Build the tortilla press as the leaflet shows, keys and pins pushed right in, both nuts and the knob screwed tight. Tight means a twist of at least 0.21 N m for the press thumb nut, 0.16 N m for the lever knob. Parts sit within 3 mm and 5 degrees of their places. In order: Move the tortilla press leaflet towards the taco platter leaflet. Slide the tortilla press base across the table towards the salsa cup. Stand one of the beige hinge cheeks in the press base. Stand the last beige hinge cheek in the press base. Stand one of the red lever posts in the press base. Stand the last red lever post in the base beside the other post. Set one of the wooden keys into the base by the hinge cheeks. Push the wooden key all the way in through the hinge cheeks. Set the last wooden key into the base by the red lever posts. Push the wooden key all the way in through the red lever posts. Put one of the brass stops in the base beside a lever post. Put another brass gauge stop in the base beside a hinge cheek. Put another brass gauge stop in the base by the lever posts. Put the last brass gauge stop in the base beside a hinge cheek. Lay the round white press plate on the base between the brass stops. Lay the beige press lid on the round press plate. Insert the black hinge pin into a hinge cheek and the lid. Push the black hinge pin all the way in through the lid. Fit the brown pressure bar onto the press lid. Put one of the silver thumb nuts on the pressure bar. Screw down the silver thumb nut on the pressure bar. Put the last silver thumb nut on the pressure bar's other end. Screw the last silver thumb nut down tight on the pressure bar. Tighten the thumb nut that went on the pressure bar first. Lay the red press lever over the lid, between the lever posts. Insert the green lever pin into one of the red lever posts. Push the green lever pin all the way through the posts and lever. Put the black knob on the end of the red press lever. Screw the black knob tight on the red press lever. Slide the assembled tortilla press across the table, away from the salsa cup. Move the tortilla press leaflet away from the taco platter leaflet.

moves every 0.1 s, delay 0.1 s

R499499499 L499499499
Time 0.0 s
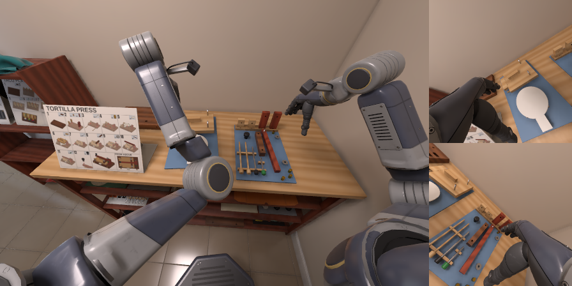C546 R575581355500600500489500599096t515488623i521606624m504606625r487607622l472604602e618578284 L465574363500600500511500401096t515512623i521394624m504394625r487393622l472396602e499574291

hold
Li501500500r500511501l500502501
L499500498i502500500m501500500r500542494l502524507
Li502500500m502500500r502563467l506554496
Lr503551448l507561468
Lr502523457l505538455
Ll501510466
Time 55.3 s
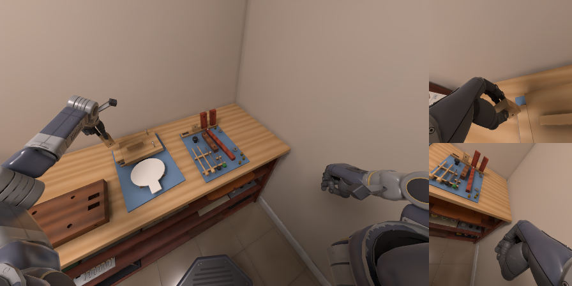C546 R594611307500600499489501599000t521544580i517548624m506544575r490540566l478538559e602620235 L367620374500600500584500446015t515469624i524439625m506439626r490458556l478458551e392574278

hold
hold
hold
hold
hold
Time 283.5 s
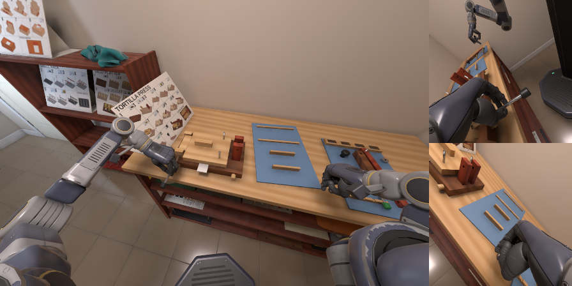C546 R594612307500600499489501599000t521544580i517548624m506544575r490540566l478538559e602620234 L456628332515599493403516520003t515462624i524444626m507444626r490457556l478458551e397596275

L502499508
L502499508e502493508
L502499508
L501499508
L501499507
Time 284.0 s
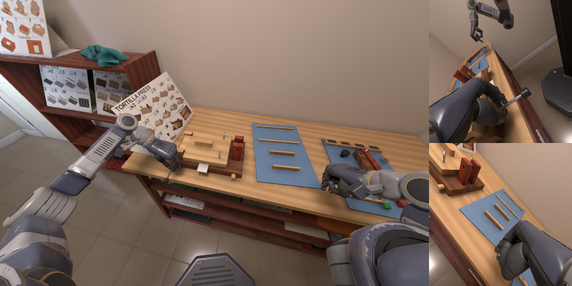C546 R594612307500600499489501599000t521544580i517548624m506544575r490540566l478538559e602620234 L457628337515599493403516520003t515462624i524444626m507444626r490457556l478458551e399594279

L501500504
hold
L500499499
hold
L500499500
L501499508
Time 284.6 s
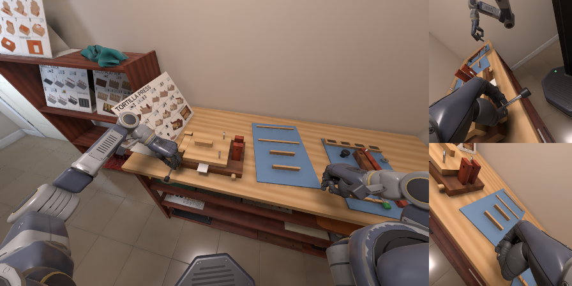C546 R594611307500600499489501599000t521544580i517548624m506544575r490540566l478538559e602620234 L458628338515599494403516520003t515462624i524444626m507444626r490457556l478458551e400593280

L503499515
L504499516
L503499514t501491497i499505498m499505497
L502499508t500497499i500502499m500502499
Lt500501500i500499500m500499500
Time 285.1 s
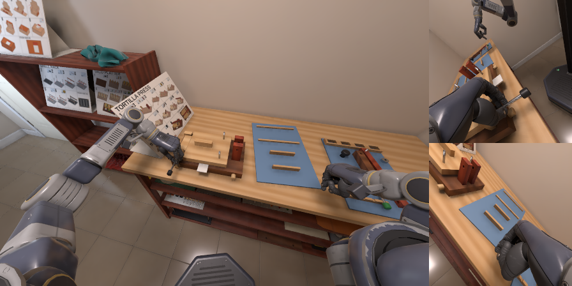C546 R594612307500600499489501599000t521544580i517548624m506544575r490540566l478538559e602620234 L459628346515599493404516520004t515463624i524444626m506444626r490457556l478458551e404591286

Lt500502500i500498500m500497500
Lt500503500i500496500m500496500
Lt500504500i500495500m500496500
Lt500502500m500496500r500502504l501502503
Lt500501500m500498500r500501504l501503504
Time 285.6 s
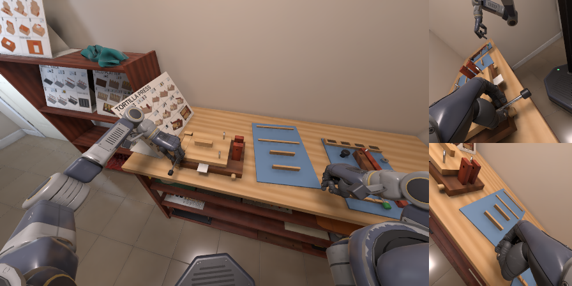C546 R594612307500600499489501599000t521544580i517548624m506544575r490540566l478538559e602620234 L459628346515599494403516520013t515468625i524439626m506439626r490457557l478458551e404591287

Lr500502507l500501504
Li500501500r500500504l500501502
Lr500500503l500500502
Lr500500502
Lr500500502l500500502
L500498499r500500502
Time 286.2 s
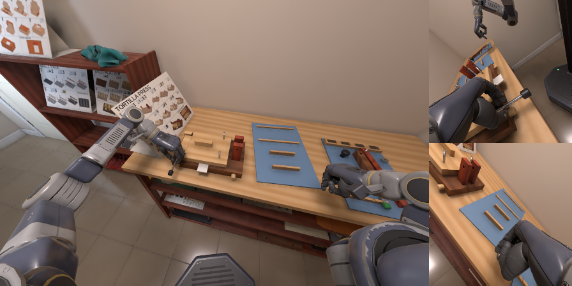C546 R594612307500600499489501599000t521544580i517548624m506544575r490540566l478538559e602620234 L459628346515599494403516520014t515468625i524439626m506438626r490459564l478460557e404591287

L499490497r500500502l500500502
L497483493501500500500r500501501
L492486480505499500500r500501501e481502481
L488494465509498499500l501500501e472513462
L484499455511498498500e472522449
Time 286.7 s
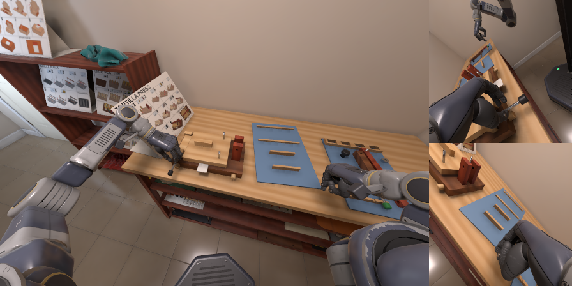C546 R594612307500600499489501599000t521544580i517548624m506544575r490540566l478538559e602620234 L456623338515599501403515520014t515468625i524439626m506438626r490460566l478460559e396592277

L484502454510498498500e479525446
L488509465508498499500e489522456
L493515480505499499500l500501500
L499515500
L504511515500500500500
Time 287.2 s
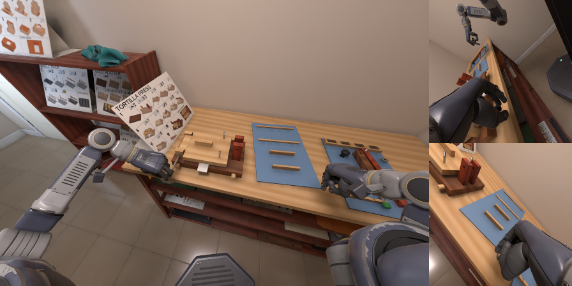C546 R594611307500600499489501599000t521544580i517548624m506544575r490540566l478538559e602620235 L451628325517597515403514519014t515468625i524439626m506438626r490460566l479461559e392602259

L506506524
L506501528
L507499529
L507499528e509488526
L506499525e508488522
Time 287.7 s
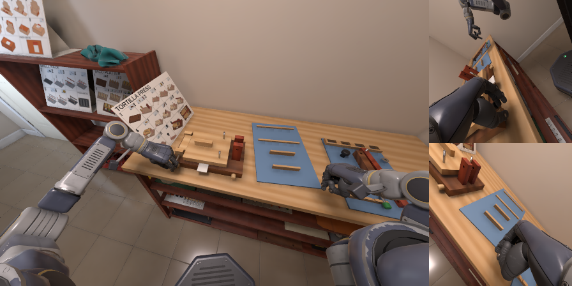C546 R594611307500600499489501599000t521544580i517548624m506544575r490540566l478538559e602620234 L455629340517598514403514519014t515468625i524439626m507438626r490460566l479461559e396598272

L504499520
L503499513
L501499507
L500500503
hold
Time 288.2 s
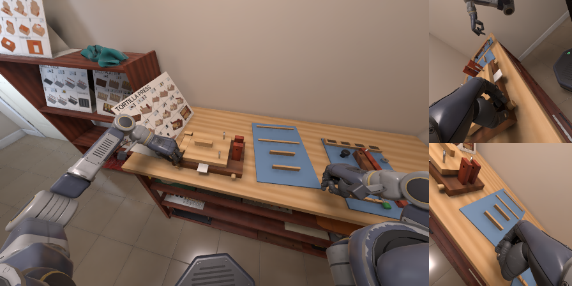C546 R594612307500600499489501599000t521544580i517548624m506544575r490540566l478538559e602620234 L456629347517598514403514519014t515468625i524439626m507438626r490460566l479461559e399596277

hold
hold
L499489496t500508500i500492500m499492500
L499478493t500511500i500489500m499487499
L499466494
L500458496m500496500e494479507
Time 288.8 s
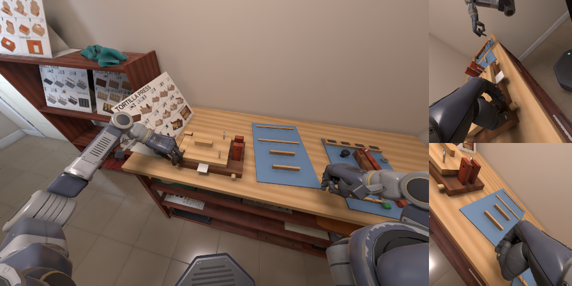C546 R594612307500600499489501599000t521544580i517548624m506544575r490540566l478538559e602620234 L456623345517598514403514519031t515476625i524431626m506429625r490460566l479461559e397593277

L500453498e494474509
L500453498e496474510
L500463498
L500474499
L500487499
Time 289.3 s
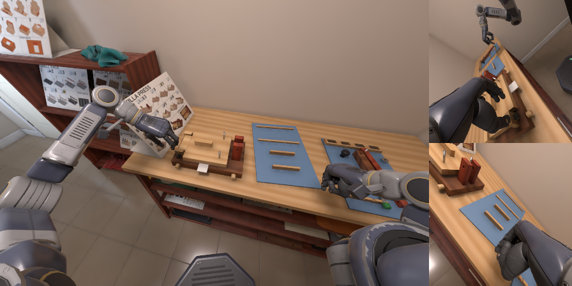C546 R594611307500600499489501599000t521544580i517548624m506544575r490540566l478538559e602620234 L455601345517598515403514519035t515478624i524428626m506427625r490460566l479461559e395582281

L500496499
hold
hold
B500497497
B501491488
B503481476
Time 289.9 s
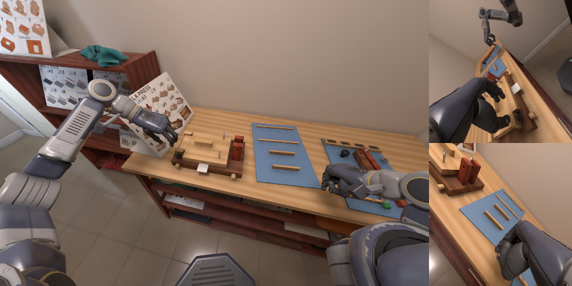C546 R594611307500600499489501599000t521544580i517548624m506544575r490540566l478538559e603620234 L456599345517597514403514519035t515478624i524428626m506427625r490460566l479461559e397581283

B505471464
B505462453
B506454443
B506448435
B506444430
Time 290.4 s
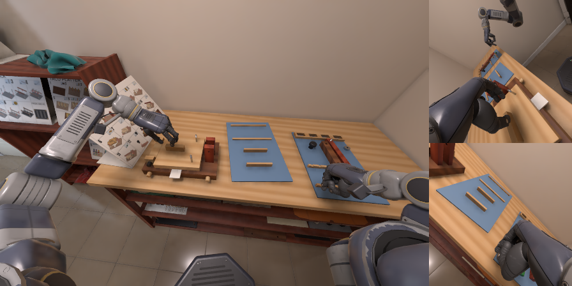C546 R595611307500600499489501599000t521544580i517548624m506544575r490540566l478538559e606620232 L456599345517597514403514519035t515478624i524428626m506427625r490460566l479461559e401581285

B506442426
B506440424
B506440425
B506443429
B506448434
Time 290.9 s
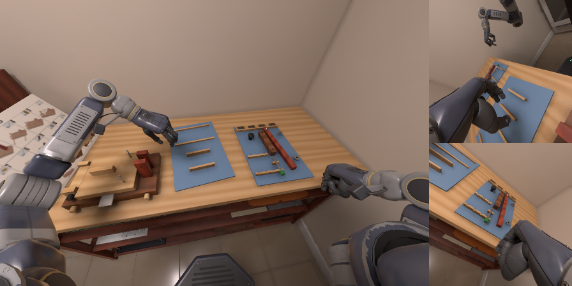C546 R594612307500600499489501599000t521544580i517548624m506544575r490540566l478538559e605620232 L456599345517598514403514519035t515478624i524428626m506427625r490460566l479461559e399581285

B505453440
B505460449
B504469460
B503478472
B502488485
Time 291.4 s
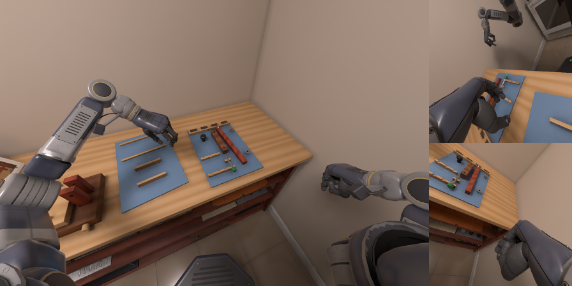C546 R593612307500600499489501599000t521544580i517548624m506544575r490540566l478538559e601620233 L455599345516598514403513519035t515478624i524428626m506427625r490460566l479461559e395581282

hold
hold
hold
hold
hold
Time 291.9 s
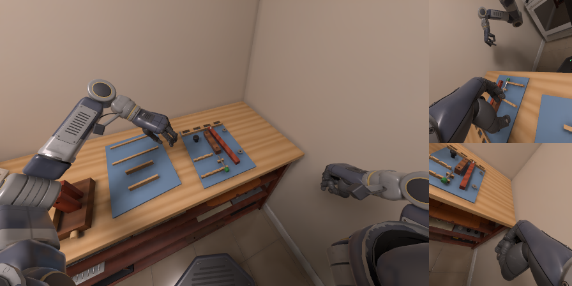C546 R594611307500600499489501599000t521544580i517548624m506544575r490540566l478538559e602620234 L456599345517597514403514519035t515478624i524428626m506427625r490460566l479461559e396581282

hold
hold
hold
L508503508499496500500
L520507518498492501500
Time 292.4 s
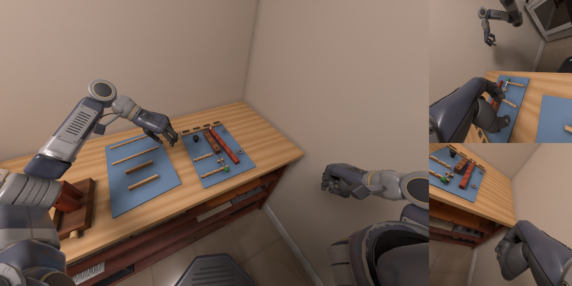C546 R594611307500600499489501599000t521544580i517548624m506544575r490540566l478538559e602620234 L456599345517598514403514519035t515478624i524428626m506427625r490460566l479461559e395581282

L531512528496488502500
L538516535496484502500e524495524
L541520538496482502500e528495525
L541523539496481502500e533497525
L540526538496481502500e537497525
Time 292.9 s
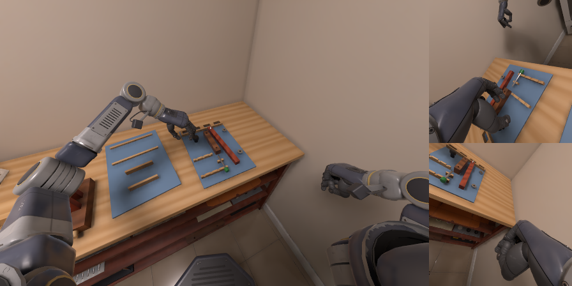C546 R594611307500600499489501599000t521544580i517548624m506544575r490540566l478538559e602620234 L474608364510599509401511490036t515478624i524428626m506427625r490460566l479461559e410579296

L539529537496482502500
L537530535496482502500
L533530531497483502500
L525523524498487502500
L516515516499491501500
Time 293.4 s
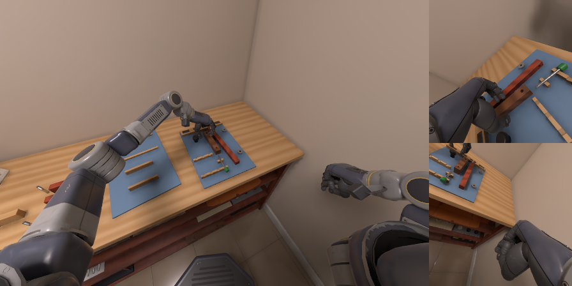C546 R594612307500600499489501599000t521544580i517548624m506544575r490540566l478538559e601620234 L493624383504600503409505459036t515478624i524428626m506427625r490460566l479461559e432579306

L507507507
L501502501
hold
L499499499500500500500
hold
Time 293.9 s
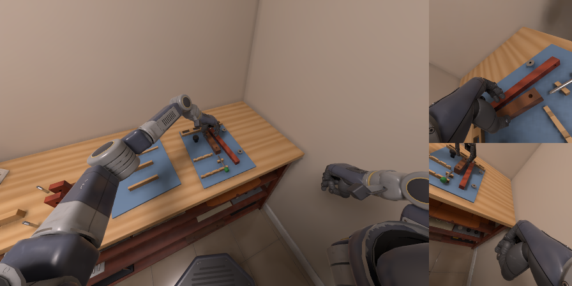C546 R594611307500600499489501599000t521544580i517548624m506544575r490540566l478538559e602620234 L496627386503600502412504454036t515478624i524428626m506427625r490460566l479461559e436579307

hold
hold
hold
L498499498
L498499498
hold
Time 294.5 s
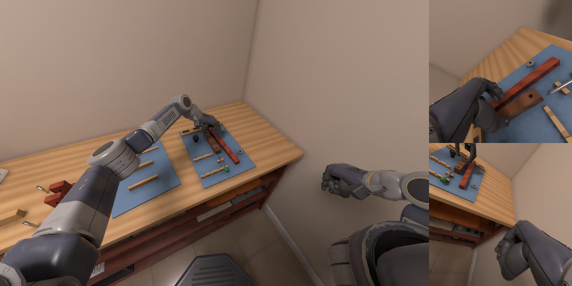C546 R594612307500600499489501599000t521544580i517548624m506544575r490540566l478538559e601620234 L496627386503600502412504454036t515478624i524428626m506427625r490460566l479461559e435579307

hold
L500509497
L501518495
L501521496
L499517498500501500500
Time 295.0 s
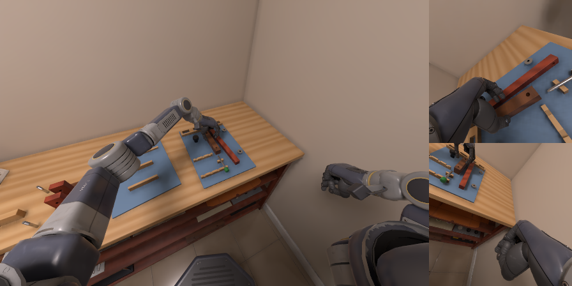C546 R594612307500600499489501599000t521544580i517548624m506544575r490540566l478538559e601620234 L496632385503600502412504454036t515478624i524428626m506427625r490460566l479461559e436582306

L499510499
L499503499
hold
Lt500494500i500506500m501503501
Li500507500m500504501
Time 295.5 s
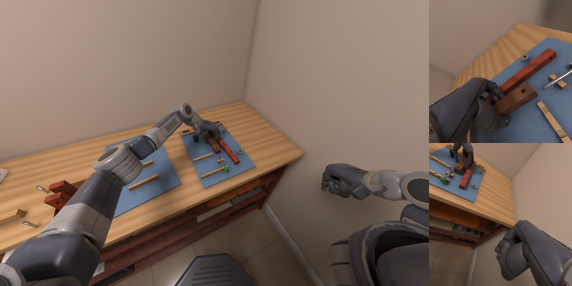C546 R594612307500600499489501599000t521544580i517548624m506544575r490540566l478538559e601620234 L497636385503600502411504454033t515477625i524429626m506429625r490460566l479461559e437584306

Lt500494500i500507500m500505500
Lt500495500i499502500m500506500
Lt500500499i499501499m500506499
Lt500495499i499506499m500502499
Lt501488497i499509498m500504498r500500497l500499498
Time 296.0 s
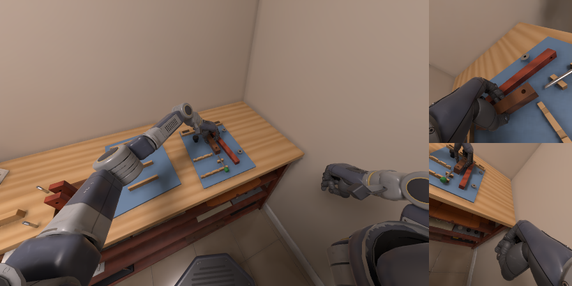C546 R594612307500600499489501599000t521544580i517548624m506544575r490540566l478538559e601620234 L496636385503600502411503454025t515474624i524434626m506434626r490460566l479461559e437584306

Lt502481495i499510498m500506497l501500497
Lt501481495i499510497m500507497r500500497l501499497
Li499511497m499508497r500500497l501499498
Lr500500497l501499498
Lr500500497l500500498
Lr500500497l500500498
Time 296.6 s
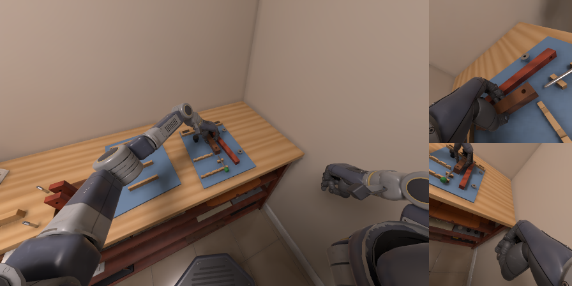C546 R594612307500600499489501599000t521544580i517548624m506544575r490540566l478538559e601620234 L496636385503600502411503454023t515473624i524435626m506435625r490460561l479460555e437584306

L499498499
L499492499r500499497l500499498
L499486499e497491501
L499484498
L499486498r499499499l500499499
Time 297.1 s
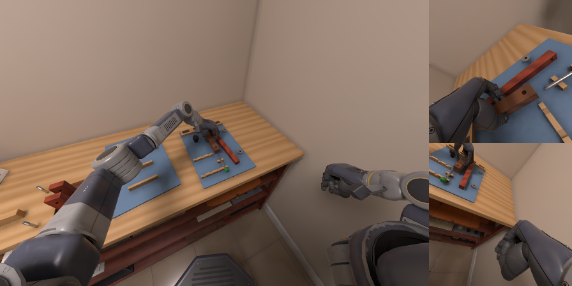C546 R594612307500600499489501599000t521544580i517548624m506544575r490540566l478538559e601620234 L496632385503600502411503454023t514473625i524435626m506435625r490459557l479459552e435581306

L500491498
L500496499
Lt503481494r500498499
hold
hold
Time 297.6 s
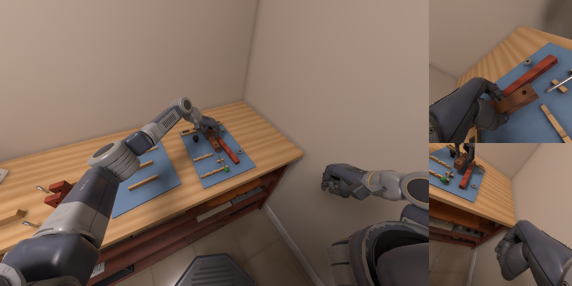C546 R594612307500600499489501599000t521544580i517548624m506544575r490540566l478538559e601620234 L496630385503600502411503454023t515473624i524435626m506434625r490458556l478458551e435580306

R499495499e501496501 L499495498e501496500
R499489499e501490501 L499489498e501489500
R499483498e500483501 L499482499e501483500
R499477498e503478501 L499476499e501479501
R500474499e506475503 L499473498e501477501
